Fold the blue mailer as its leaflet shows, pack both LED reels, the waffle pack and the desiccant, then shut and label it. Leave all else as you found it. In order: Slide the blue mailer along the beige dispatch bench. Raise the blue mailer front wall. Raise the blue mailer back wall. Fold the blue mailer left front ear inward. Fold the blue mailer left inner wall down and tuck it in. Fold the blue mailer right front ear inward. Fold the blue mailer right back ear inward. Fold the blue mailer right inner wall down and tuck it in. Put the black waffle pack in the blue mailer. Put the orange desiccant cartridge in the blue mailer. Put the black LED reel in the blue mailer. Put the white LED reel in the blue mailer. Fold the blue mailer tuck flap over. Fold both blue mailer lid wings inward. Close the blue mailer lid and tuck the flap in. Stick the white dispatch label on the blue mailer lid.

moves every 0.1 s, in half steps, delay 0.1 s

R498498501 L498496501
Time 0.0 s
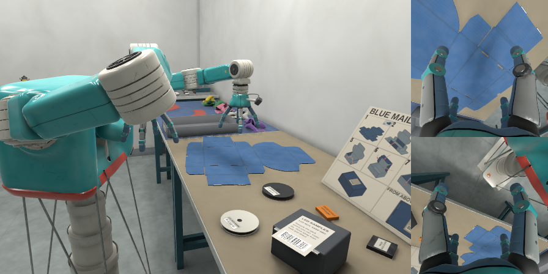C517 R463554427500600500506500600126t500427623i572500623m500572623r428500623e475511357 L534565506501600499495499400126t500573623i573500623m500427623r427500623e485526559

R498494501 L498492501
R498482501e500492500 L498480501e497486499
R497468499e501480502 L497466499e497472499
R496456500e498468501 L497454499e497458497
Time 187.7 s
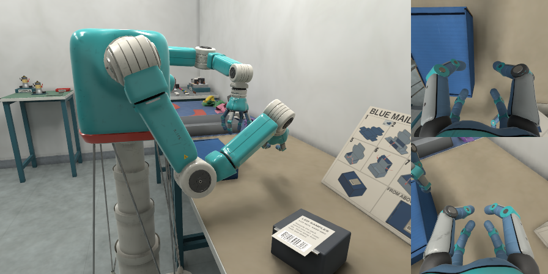C517 R559572471518560578554561441029t500479623i521500623m500521623r479500623e489576404 L530568504493600498550505587066t500540623i540500623m500460623r461500623e499503568

R458494377509506501500
R458494375510506503500
R458494375510506503500
R458496375510504503500
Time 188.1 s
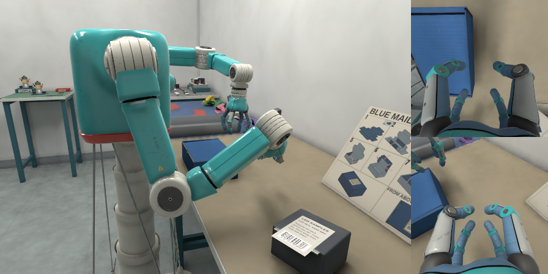C517 R551571444520555581551565443029t500479623i521500623m500521623r479500623e475578389 L530568504493600498550505587066t500540623i540500623m500460623r461500623e499503568

R458494375510504503500
R458494375510506503500
R458494375509506501500
R458496375509506501500
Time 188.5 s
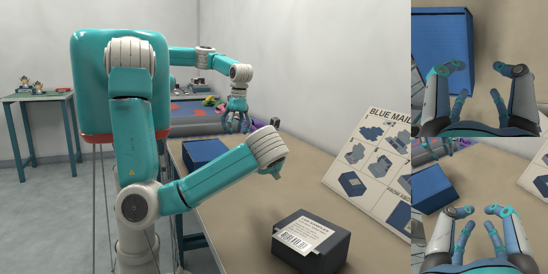C517 R542570417523549584547570446029t500479623i521500623m500521623r479500623e463575376 L530568504493600498550505587066t500540623i540500623m500460623r461500623e499503568

R458496375510506503500e446468438
R458496375510506503500e446460429
R458494375509506501500e449452430
R456494376509506501500e456450436
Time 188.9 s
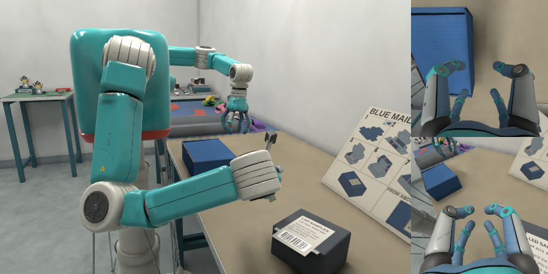C517 R533570390526544586544574449029t500479623i521500623m500521623r479500623e451567362 L529569504493600498550505587066t500540623i540500623m500460623r461500623e499503568

R458496377511504500500e463444437
R467510378513504499500e477442440
R479524381511504496500e499448449
R504548406512502491500e534470465 L500498500
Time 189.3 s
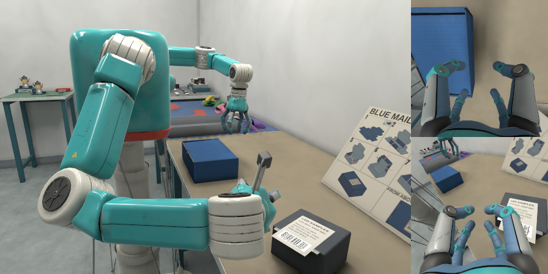C517 R526571363529536589543578454029t500479623i521500623m500521623r479500623e447555350 L529568504493600498550505587066t500540623i540500623m500460623r461500623e499503568

R527568432514502486500e570494486
R539568463511500489500e578508502
R543552500504500494500
R533532517
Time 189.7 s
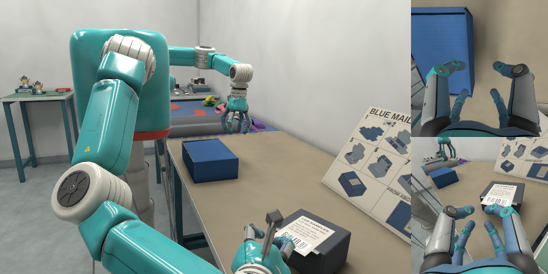C517 R532583350532526591549578461029t500479623i521500623m500521623r479500623e461556349 L530569504493600498550505587066t500540623i540500623m500460623r461500623e499503568

R513512512
R501502504
hold
hold
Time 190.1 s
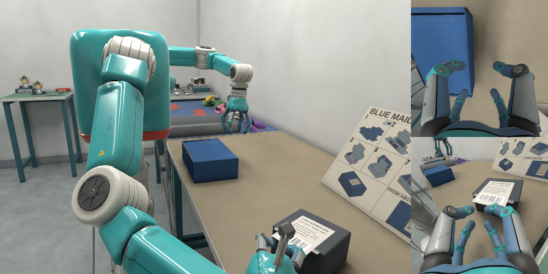C517 R535586353533526591549578460029t500479623i521500623m500521623r479500623e463557350 L530568504493600498550505587066t500540623i540500623m500460623r461500623e499503568

R506500510t500503499i497500499m500496499r503500499
R513502523t500507497i491500497m500491496r508500497
R524502534t500501500i499500500m500499500r501500500
R530502538502500499500t500506498i492500497m500492497r507500497
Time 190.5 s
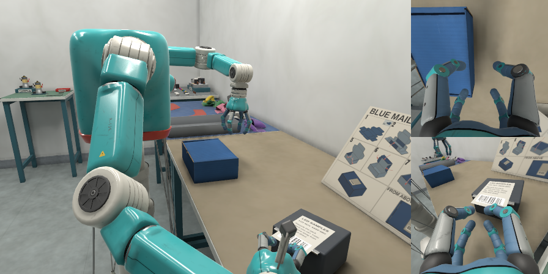C517 R537587356533526591549578460020t500483622i517500622m500517621r483500621e463558351 L530568504493600498550505587066t500540623i540500623m500460623r461500623e499503568

R529500531t500500502i501500502m500501502r499500502
R521498522t500504498i495500498m500495498r505500498
R511498511t500509496i487500494m500488494r513500494
Rt500498500i502500501m500502501r498500501
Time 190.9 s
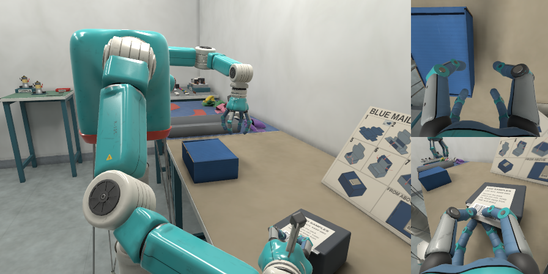C517 R543587362533525591549578461015t500485622i514500621m500514621r486500621e465560353 L530568504493600498550505587066t500540623i540500623m500460623r461500623e499503568

Rt500496502i505500502r495500503
Rt500498504m500505505r492500504
Rt500501502m500500503
Rt500504501m500497501
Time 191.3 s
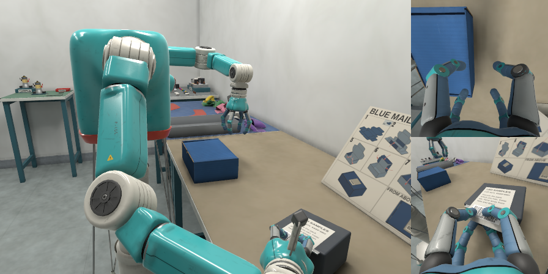C517 R543587362533525591549578461017t500484623i516500622m500515622r485500622e465560353 L530568504493600498550505587066t500540623i540500623m500460623r461500623e499503568

Rt500506500m500494500
Rm500494499
Rt500506499m500494499
Rt500500499m500494499
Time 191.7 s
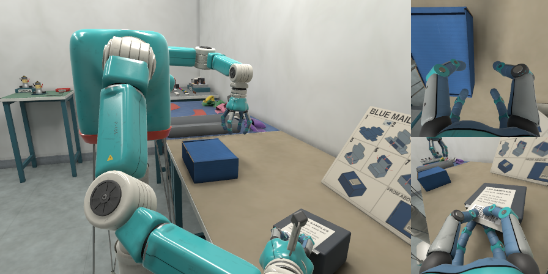C517 R543587362533525591549578461006t500490624i518500623m500510623r482500623e465560353 L530568504493600498550505587066t500540623i540500623m500460623r461500623e499503568

Rm500495500
Rm500495500
Rt500506498i495500498m500496497r506500498
Rt500512495i488500494m500490492r513500494
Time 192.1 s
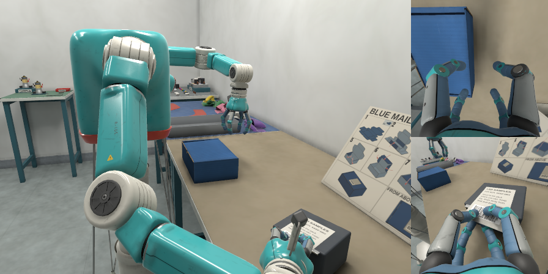C517 R543587362533525591549578461002t500489623i517500623m500505623r482500623e465560353 L530568504493600498550505587066t500540623i540500623m500460623r461500623e499503568

Rt500510495i490500495m500491493r511500495
Rt500510495i491500496m500488492r510500495
Rt500510494i491500496m500485490r508500496
Rt500511494i489500495m500483488r510500495
Rt500513492i487501493m500481486r511500493
Rt500514491i485501491m500479484r513500491
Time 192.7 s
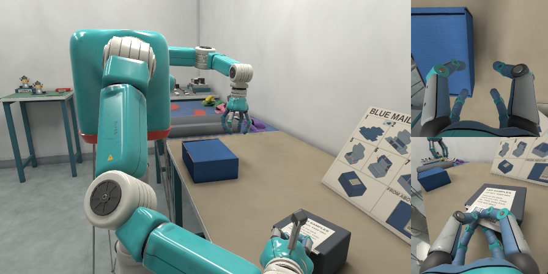C517 R543587362533525591549578461000t500494622i512500620m500505622r491500619e465560353 L530568504493600498550505587066t500540623i540500623m500460623r461500623e499503568

R499498496i484501490m500478483r514500490
R498488494505500496500t500514491i485501491r514501491
R495474493509500490500i485501491r513501491
R488456485512502482500i489501493m500480485r513500492
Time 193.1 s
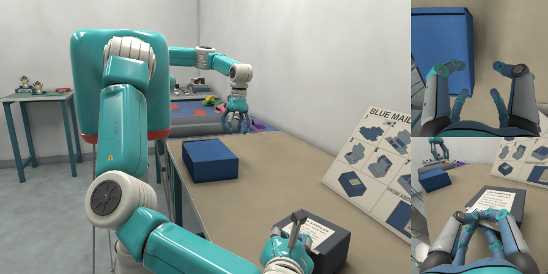C517 R543585362533521592552577464000t500494622i509500619m500505622r492500619e465560353 L530569504493600498550505587066t500540623i540500623m500460623r461500623e499503568

R478440481517502478500t500511493i493502496m499483488r509500494
R466434474518500480500t500509494i496502498m499486491r506500496
R462434468515500483500i496502498m499486491e470480479
R465444471510500487500i496503498m499486491e472476477
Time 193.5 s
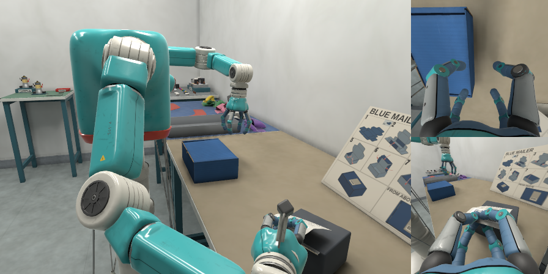C517 R536571357536505593563573472000t500494622i509500619m500505622r492500619e460559352 L530568504493600498550505587066t500540623i540500623m500460623r461500623e499503568

R472460479507500491500i496503498m499484489e482486488
R487478488504500494500i496503498m498484489e494496496
Ri496503498m498484489
R500498500t499509494i496504498m498484489
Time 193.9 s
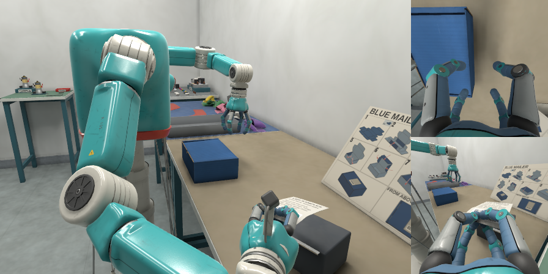C517 R533566354536500593566571475000t500494622i509500619m500505622r492500619e458557350 L530569504493600498550505587066t500540623i540500623m500460623r461500623e499503568

Rt499509494i496504498m498484489
Rt499509494i496504498m498484489
Ri496504499m498484489
Rt499509495i497505499m498484489
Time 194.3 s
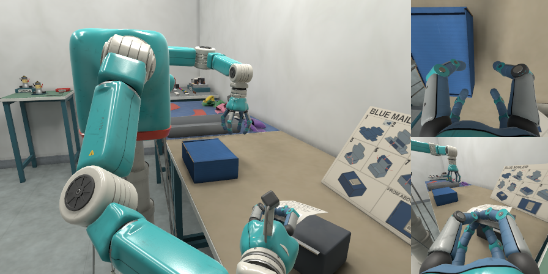C517 R533566354536500593566571475000t500494622i509500619m500505622r492500618e458557350 L530568504493600498550505587066t500540623i540500623m500460623r461500623e499503568

R500498500t499509494i497505498m498484488
Rt499509495i497505498m497483489
R500498500t499510494i497505498m497483488
Rt499509495i497505499m497483489
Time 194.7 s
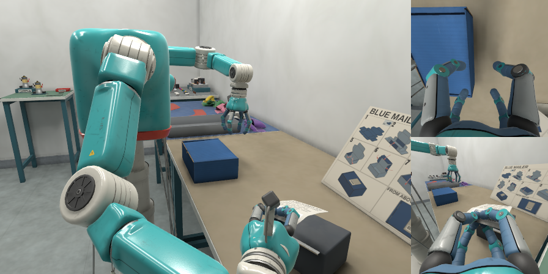C517 R533566354536500593566571475000t500494622i510500619m500505622r492500618e458557350 L530568504493600498550505587066t500540623i540500623m500460623r461500623e499503568

Rt499509494i497506498m497483488
Rt499509494i497506499m497483488 B496500496
Rt499509495i497506499m497483488 B484500485
Rt499509495i498506499m497483488 B469501468
R488496496t499509495i498506499m497483488 B457502454
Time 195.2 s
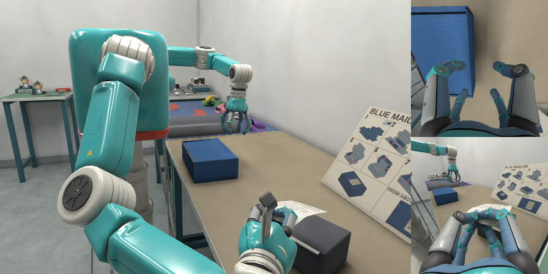C517 R528566351538500593565571473000t500494622i510500620m500505622r492500618e447557348 L527569502493600498551506586066t500540623i540500623m500460623r461500623e496503565

R490498495t499509495i498506499m497483488 L492494495 B450501447
R497498499t499509494i498507499m497482487 B452499447
Rt499509494i498507499m497482487 B460499449
Rt499509494i498507499m497482487 B475499459
